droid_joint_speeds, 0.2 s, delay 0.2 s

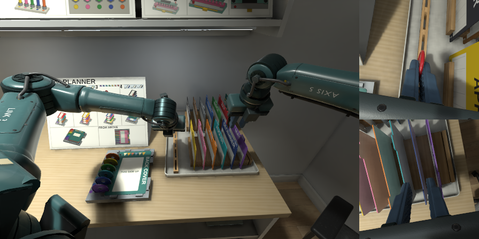R joints 102 5 -97 71 -89 73 38, 557 65 187, 30 16 -94, 50 -87 1, 23. L joints 96 58 -108 115 -130 74 92, 518 296 99, 54 24 -80, 41 -91 1, 4. Torso joints 346. Base. Head 28 35. Camera 107 41 491, 72 38 -57, 47 -88 0

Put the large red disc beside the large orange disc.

[0.00, 0.00, 0.00, -0.01, 0.00, 0.00, -0.01, 0.79, 0.06, 1.04, -0.06, 0.17, 0.57, -0.93, -2.08, 1.00, 0.000, 0.000, 0.000, 0.00, 0.00, 0.00]
